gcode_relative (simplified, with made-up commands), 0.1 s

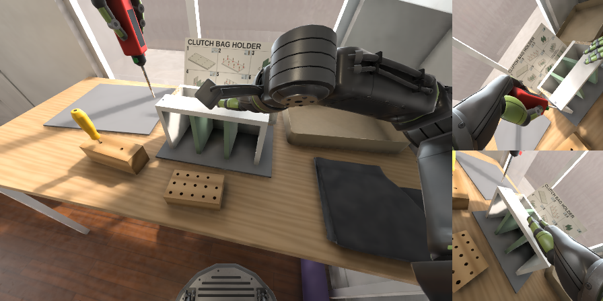R 409 -29 196, 11 4 -99, 94 31 12, 22, tips 56 104 74, 27 143 97, 5 138 116, -18 145 98, -40 123 85. L 537 215 366, 4 7 -100, -84 54 0, 32, tips 33 -26 123, 19 -76 126, 4 -69 125, -12 -63 121, -28 -88 110. Base. Head 0 47. Camera 102 0 453, 68 0 -74, 0 -100 0

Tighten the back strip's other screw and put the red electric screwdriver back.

T1 G91 G1 X-0.2 Y0.7 Z0.1 A0.0 B0.0 C0.0 S26.4
T1 M100 (middle) -0.5 0.5 -0.9
T2 G91 G1 X-8.4 Y14.7 Z-14.7 A0.1 B0.3 C-1.9 S15.1
